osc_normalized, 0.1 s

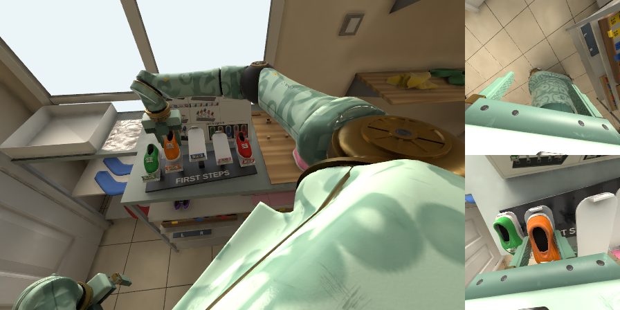R 554 -251 969, -1 -1 -100, -63 -77 1, 46. L 377 166 768, 0 0 -100, 0 -100 0, 110. Base. Head -50 49. Camera 104 -60 1410, 42 -50 -76, -76 -65 0

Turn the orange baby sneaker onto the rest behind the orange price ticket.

[0.005, 0.003, -0.017, 0.000, 0.000, 0.000, 0.34, 0.000, 0.000, 0.000, 0.000, 0.000, 0.000, -1.00, 0.000, 0.000, 0.000, 0.000, 0.000]
